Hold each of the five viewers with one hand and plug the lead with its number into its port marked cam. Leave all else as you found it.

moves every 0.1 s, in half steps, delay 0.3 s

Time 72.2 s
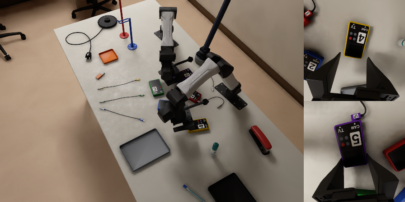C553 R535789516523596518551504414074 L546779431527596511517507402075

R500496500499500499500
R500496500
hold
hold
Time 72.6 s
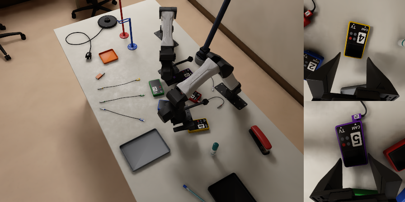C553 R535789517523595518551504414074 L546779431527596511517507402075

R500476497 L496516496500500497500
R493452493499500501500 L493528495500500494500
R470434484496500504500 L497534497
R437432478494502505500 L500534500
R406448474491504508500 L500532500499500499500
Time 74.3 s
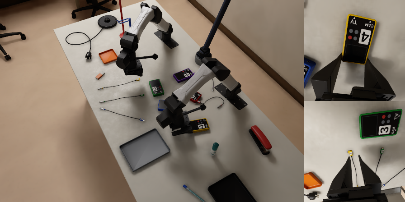C553 R477780512503600504541502409024 L546790431530595511516507402065

hold
hold
hold
R506516500503502500500
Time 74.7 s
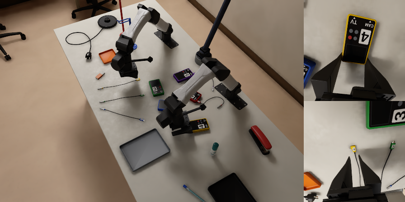C553 R473785513502600504540503408024 L546790430530595511516507402064

R510528499503506500500
R508532500503506500500
R504530499
R501524499
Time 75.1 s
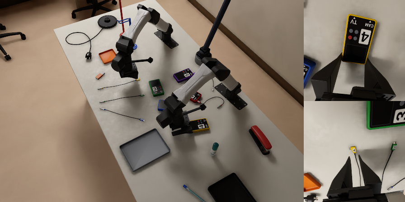C553 R474787513503600505539503408024 L546790430530595511516507402064

R500518500
R500512500
R500508500
hold
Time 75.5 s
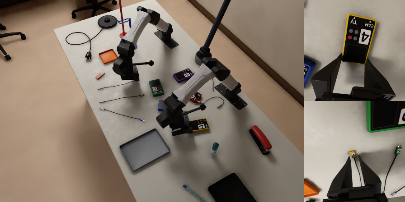C553 R475791512503600505538504407024 L546790430530595511516507402064

hold
R497498500
R497496500501500501476
R499496499
hold
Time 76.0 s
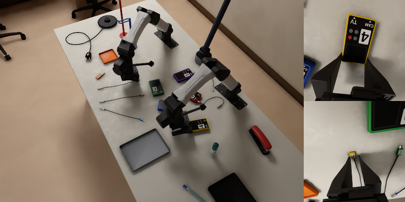C553 R475792512503600505538504407024 L546790430530595511516507402064

hold
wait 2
R512492505
R529484511
R555482526500500503500
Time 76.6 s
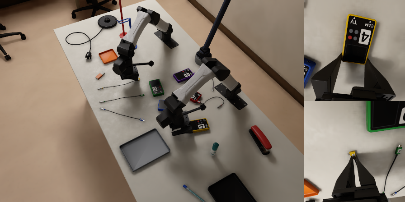C553 R475791512503600505538504408010 L546790430530595511516507402064

R577486538
R595494546500506503500
R595500546500514503500
R581504540503516503500
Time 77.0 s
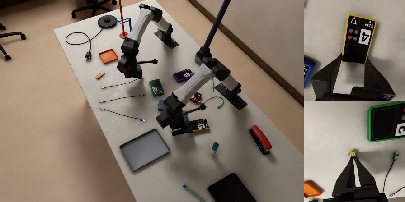C553 R484789516502600505538504408010 L546790430530595511516507402064

R562504530501512501500
R543506521501508501500
R528510513
R515514508
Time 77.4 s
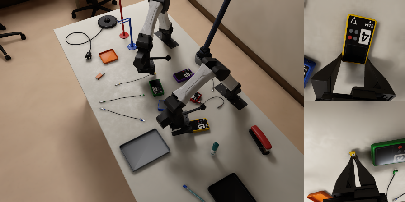C553 R500789523501600505531505405010 L546790430530595511516507402064

R505514506
R501510504
R500504500500502503512
R500500500501502501500
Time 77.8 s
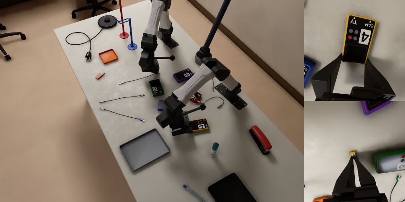C553 R504791525501600506530505405010 L546790431530595511516507402064

R500496500
R499494501
hold
R500496500
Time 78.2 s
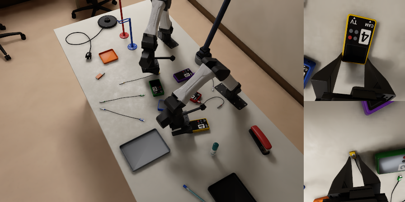C553 R504791526501600506529505405022 L546790431530595511516507402064

R499496499
hold
hold
R497476500
R497454500499500499500
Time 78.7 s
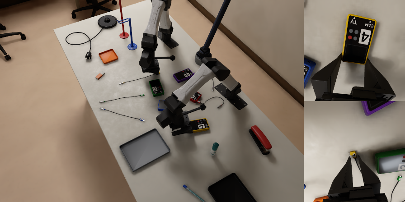C553 R504791526501600506529506404022 L546790431530595511516507402064

R501436501503498492500
R503432503508498479503
R504458502512498465500
R504494499514498455500
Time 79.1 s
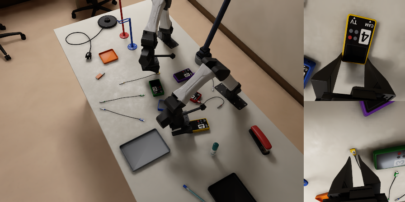C553 R503784526503600507529506405022 L546790431530595511516507402064

R502514496511498455500
R499518493506500462500
R499516496504500472500
R499512496503500479500
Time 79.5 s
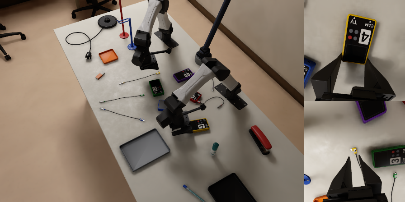C553 R504780526527595515532506405025 L546790431530595511516507402064

hold
hold
R500500500500500497500
hold
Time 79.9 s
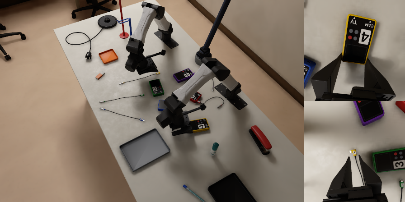C553 R504782525540590516532503405025 L546790431530595511516507402064

R503502500
R504516502500502497500
R503532503500504497500
R503538503
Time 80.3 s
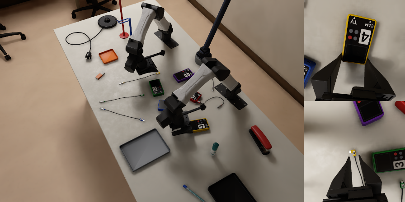C553 R504782525541590516532503405025 L546790431530595511516507402064

R500534500
R501528499500502500500
R503522497
R503514497
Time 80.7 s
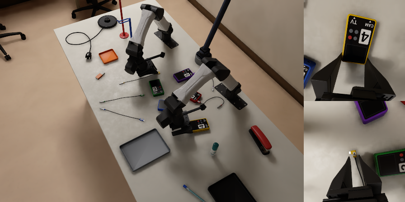C553 R504788525542590516531503405025 L546790431530595511516507402064

hold
hold
R501506499
R500508497
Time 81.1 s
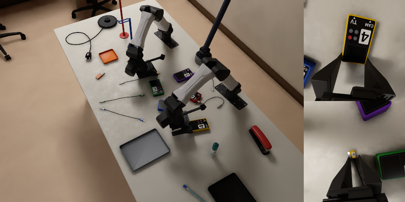C553 R504791525541590516531503405025 L546790431530595511516507402064

hold
hold
R499504499500502500475
R499500499
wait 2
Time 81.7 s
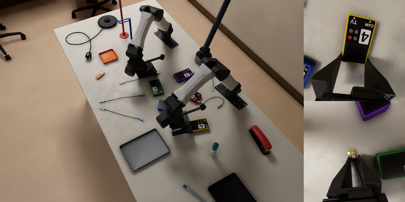C553 R504791525542589516530503405025 L546790431530595511516507402064

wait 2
R495476488494504503500 L501502499
R491446478486508505500 L503502500500500497500
R489404470474514507500
R490376468468518510500
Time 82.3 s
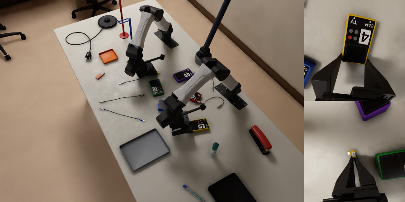C553 R504791525542589515530502405010 L546790431530595511516507402064

R497356476466520510500
R501350486464520508500 L504498502499500499500
R499346496466520507500 L504472502497502503500
R490346501466524507500 L501444504493506507500
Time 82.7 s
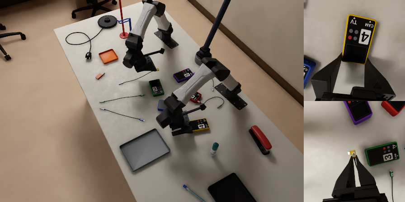C553 R501773519537593496522487403010 L546790431530595512516507402064

R473352508467530508500 L489422518486526505500
R453366513470538511500 L474418534480550499500
R423392513477546513500 L458434549478570493500
R393418510482552513500 L452456557475578487500
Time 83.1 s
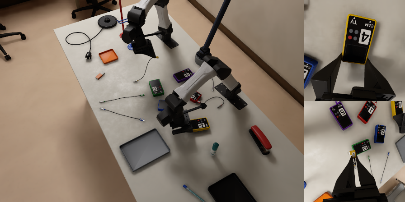C553 R500745518529591470510466406010 L545784431527596508513504401064

R369442507489556515500 L444466566472582484500
R364460501494556514500 L441470575472582484500
R390470470495550515500 L441468580471580486500
R428472435493538517500 L442468585470580484500
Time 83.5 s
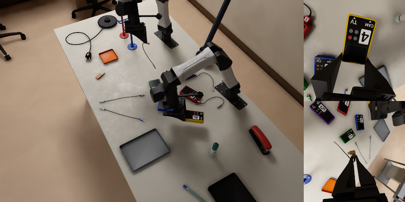C553 R483725520508586450486452414010 L536774440527594481469490405064

R489474407492518515500 L444466591468580486500
R544478396492500512500 L447464596465580485500
R585480397492488510500 L451462604464578487500
R603484402491482508500 L457458611464576490500
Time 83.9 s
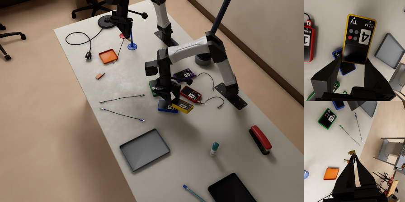C553 R465719512484584448468446422010 L524769456516587453426479437064

R619486414491480505500 L464456618461576492500
R622492433496482504500 L472456622459574494500
R602502464501486501500 L486456628458574495500
R574516495507490502500 L499454630458570498500
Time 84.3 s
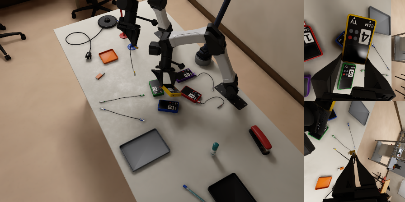C553 R481716494485581443477441422010 L515763477491575435404476485064

R543528515513494499500 L504454615463560501500
R522524521511496501500 L504452588469548501500
R508516517508498500500 L499454538477528502500
L496456498
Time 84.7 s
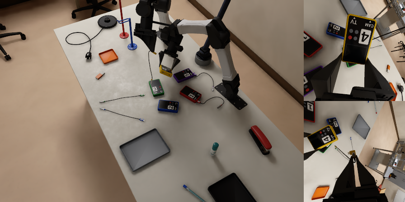C553 R499718489489582444486443419010 L513756502460560431409479535064

L494460484
hold
hold
hold
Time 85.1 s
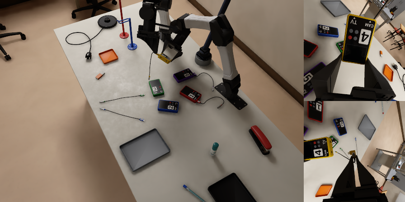C553 R501721491490585447487447417010 L512751509448554433416481551064

hold
hold
hold
hold
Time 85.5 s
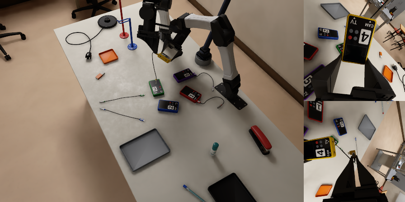C553 R501721491490585447487447417010 L513750508449554433416482551064

hold
hold
hold
hold
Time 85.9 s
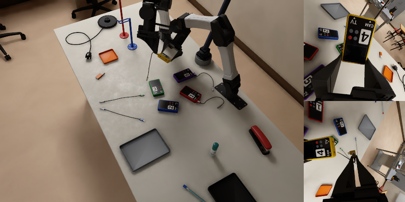C553 R501721491490585447487447417010 L513750508449554433416483551064

hold
hold
hold
hold
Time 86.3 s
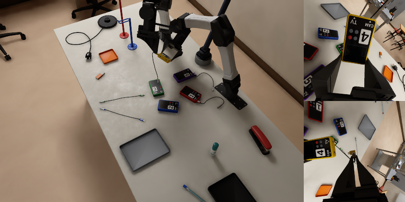C553 R501721491490585447487447417010 L513750508449554433416483551064

hold
hold
hold
hold
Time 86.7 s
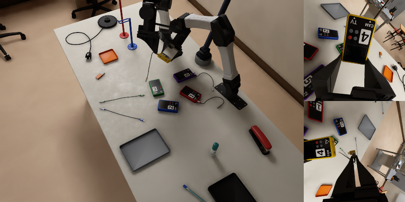C553 R501721491490585447487447417010 L513750508449554433416483551064

hold
hold
hold
hold
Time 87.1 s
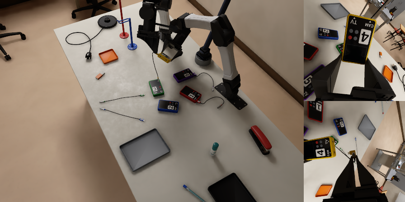C553 R501721491490585447487447417010 L513750508449554433416482551064

hold
hold
hold
hold
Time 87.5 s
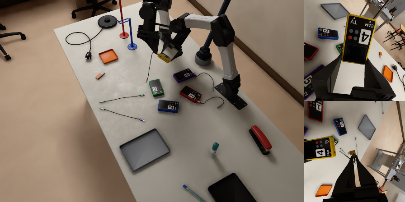C553 R501721491490584447487447417010 L513750508449554433416482551064

hold
hold
hold
hold
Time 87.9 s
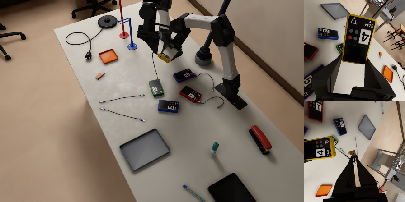C553 R501721491490584447487447417010 L513750508449554433416482551064

hold
hold
hold
hold
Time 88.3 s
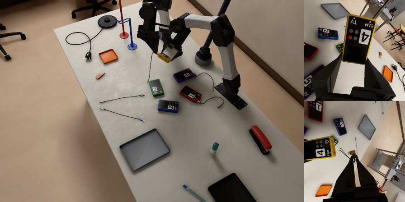C553 R501721491490584447487447417010 L513750508449554433416482551064

hold
hold
hold
hold
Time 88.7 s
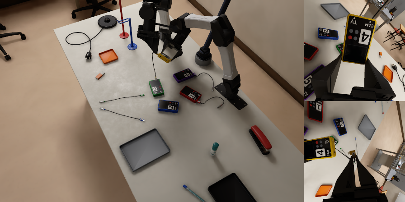C553 R501721491490584447487447417010 L513750508449554433416482551064

hold
hold
hold
hold
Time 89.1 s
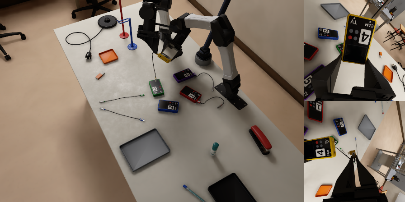C553 R501721491490584447487446417010 L513750508449554433416482551064

R489482485492510491500 L516488499490510492500
R480472472485518481500 L533488500490516482500
R487484482490520477500 L530480489488516478500
R500506506501514480500 L517470480491514481500
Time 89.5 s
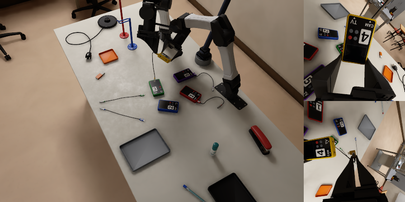C553 R501720491490584447486446417010 L513750509448554433416483551064

R510518520509506489500 L503466476
R514516522509498495500 L494468478496506498500
R510510518 L494476484
R507504510504498499500
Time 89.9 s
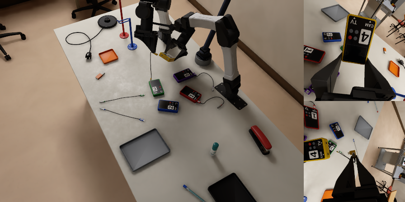C553 R499719489495584445471446421010 L517747507449557436420496559064

hold
R503500503
hold
hold
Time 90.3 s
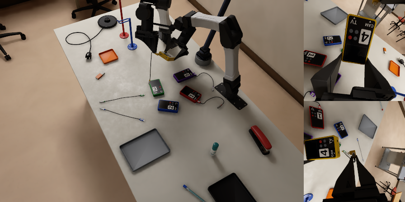C553 R501721492496585448471449419010 L517745504449558437420496560064

hold
hold
hold
hold
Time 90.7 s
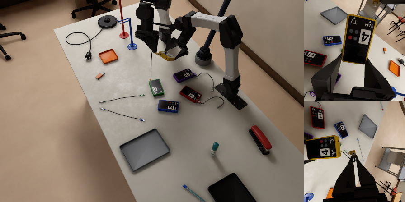C553 R501721492496586448471450419010 L517745504449558437420496560064

hold
hold
hold
hold
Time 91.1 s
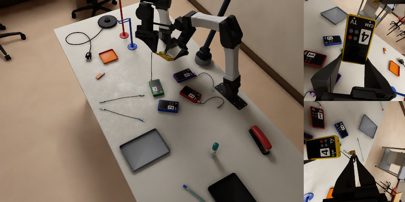C553 R501721492496586448471450419010 L517745504449558437420496560064

hold
hold
hold
R504502502497500500500
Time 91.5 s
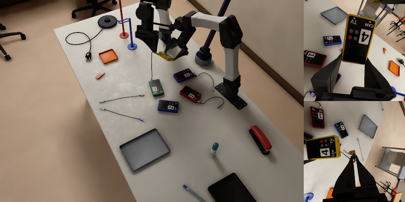C553 R501721492496586448471450419010 L517745504449558437420496560064

R506506503
R508508509497502500500
R509510513
R509508513
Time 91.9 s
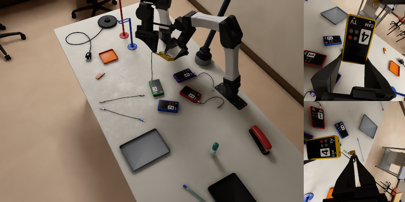C553 R501721492496585448471449419010 L517745504449558437420496560064

R505506509497500500500
R503504506
R501502504
hold
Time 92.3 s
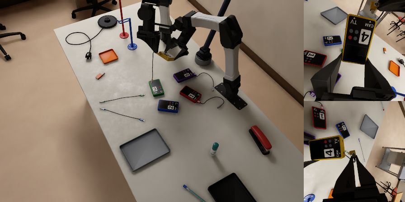C553 R503723494496585448470449419010 L517745504449558437420496560064

R503498500
hold
hold
hold
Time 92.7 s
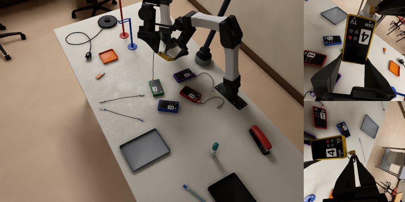C553 R503724495496585447470449419010 L517745504449558437420496560064

hold
hold
hold
hold
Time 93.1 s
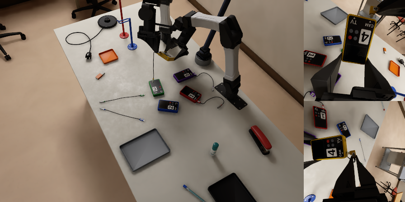C553 R503724495496585447470449419010 L517745504449558437420496560064

hold
hold
hold
hold
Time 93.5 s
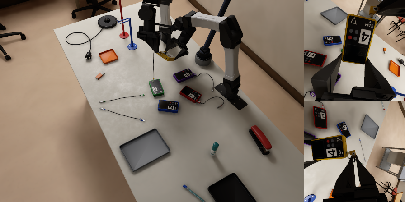C553 R503724495496585447470449419010 L517745504449558437420496560064

hold
hold
R503498503 L497490497
R507502510500500500500 L496488496496500504500
R510512523507498499500 L495480494493500507500
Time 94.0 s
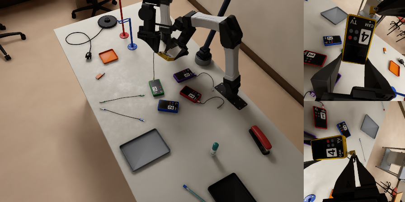C553 R503724495496585447470449419010 L517745504449558436420496560064

R514522533516496497500 L495470491488498511500
R516532545523496496500 L495462488486498515500
R516540553529494496500 L495454486484498518500
R511542552530496497500 L494450484481498520500
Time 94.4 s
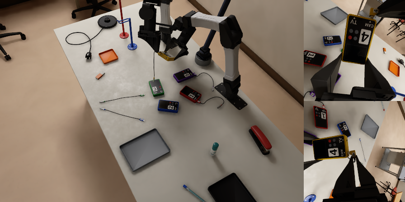C553 R503725497496585447471448419010 L516744504449558436420496560064

R507542550 L492446483478498520500
R505546547528496499500 L492442483476498521500
R505546547530496500500 L492438483473500521500
R512544546530496497500 L491440484
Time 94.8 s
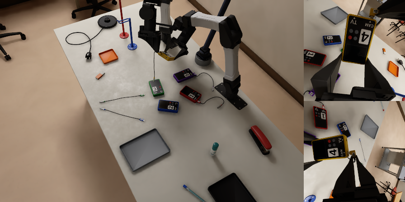C553 R503725497496585448471449419010 L516744505448557437420494560064

R517540546529494496500 L488440484471502518500
R525536545527492492500 L487442485
R529536547526492490500 L486442488469504517500
R531540555 L487440485
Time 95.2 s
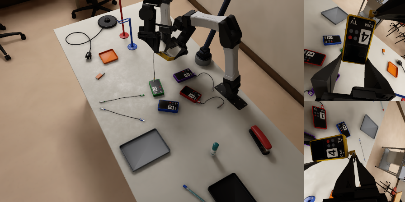C553 R503726496496585447470449419010 L516743505448557437420493560065

R533546564524492494500 L488438484469504520500
R530548567522494494500 L490442482471502518500
R530550570523494493500 L494444481472500517500
R533556581532490493500 L496444477474498518500
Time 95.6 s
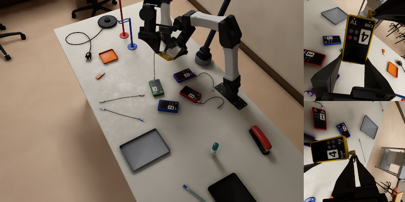C553 R504726496496584445470447421010 L515744505447557437420493560065

R535564595543486494500 L497442473476496521500
R542574616556484490500 L496432469472496525500
R548582631566482486500 L495422464470494530500
R551582632567480485500 L495420464469494531500
